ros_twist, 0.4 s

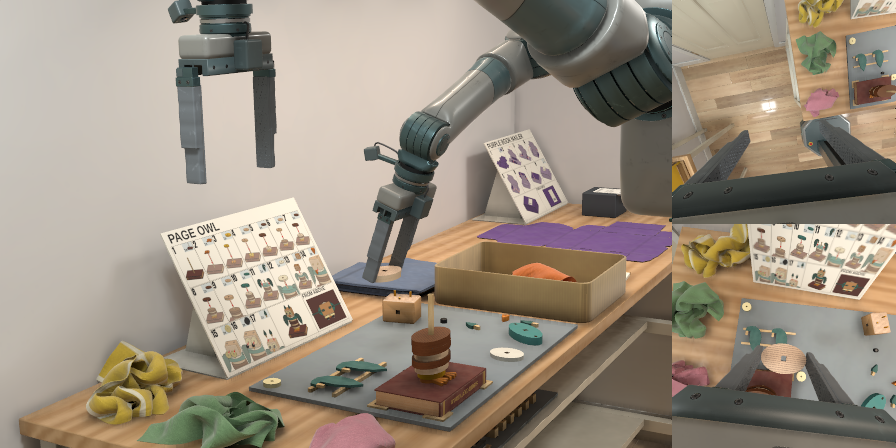R 629 -115 212, 34 0 -94, -1 -100 0, 79. L 519 430 483, 0 0 -100, 0 -100 0, 128. Base. Camera -331 1461 680, 55 -81 -20, -83 -55 -3

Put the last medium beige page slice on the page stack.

right_twist: {linear: {x: -0.201, y: 0.079, z: 0.038}, angular: {x: -0.01, y: 0.01, z: 0.05}}
right_gripper: {position: 0.069}
left_twist: {linear: {x: 0.000, y: 0.000, z: 0.000}, angular: {x: 0.00, y: 0.00, z: 0.00}}
left_gripper: {position: 0.128}
cmd_vel: {linear: {x: 0.000, y: 0.000}, angular: {z: 0.000}}
